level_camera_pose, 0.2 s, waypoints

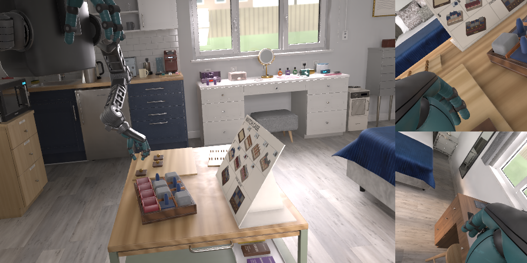R -192 -17 625, 0 100 0, 91 0 -41, 96, tips 15 -12 123, 21 106 124, 4 106 125, -13 107 122. L -301 500 1385, -1 100 -3, -100 -1 -2, 22, tips 15 -28 124, 24 -65 125, 7 -66 125, -10 -40 66. Base. Camera 590, -2 28 96, 100 7 0
R452496406500600500591500459096t500500500i500500500m500500500r500500500 L425625596499600497400499498022t500500500i500500500m500500500r500500500 B500500500

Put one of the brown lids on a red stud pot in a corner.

L425629597500600497400499492022
